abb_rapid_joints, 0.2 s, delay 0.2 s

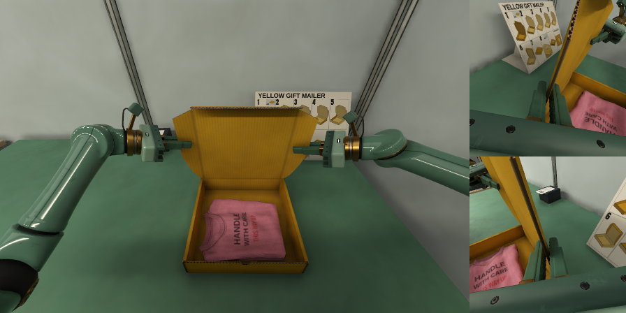R joints 85 57 -83 88 -42 38 -88, 623 -190 213, 44 84 -31, 90 -43 9, 8. L joints 51 31 -21 93 108 -73 -23, 621 140 233, 45 -84 -31, -89 -44 -8, 7. Torso joints 278. Base. Head 0 38. Camera 177 0 527, 79 0 -61, 0 -100 0
T_ROB_R: MoveAbsJ [85.0,56.9,-83.0,87.9,-42.0,38.4,-87.9], vmax, fine, tool0;
T_ROB_R: g_MoveTo 7.6;
T_ROB_L: MoveAbsJ [50.9,31.2,-20.5,93.1,107.6,-72.9,-23.1], vmax, fine, tool0;
T_ROB_L: g_MoveTo 7.2;
Set_torso [278.4];
Set_base [0.0,0.0,0.0];
Set_head [0.0,37.7];

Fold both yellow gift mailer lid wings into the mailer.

T_ROB_R: MoveAbsJ [93.2,60.9,-96.7,101.9,-45.5,9.7,-61.9], vmax, fine, tool0;
T_ROB_R: g_MoveTo 8.0;
T_ROB_L: MoveAbsJ [44.2,31.1,-20.1,105.9,83.9,-62.7,-5.7], vmax, fine, tool0;
T_ROB_L: g_MoveTo 7.7;
Set_base [0.1,0.0,0.0];
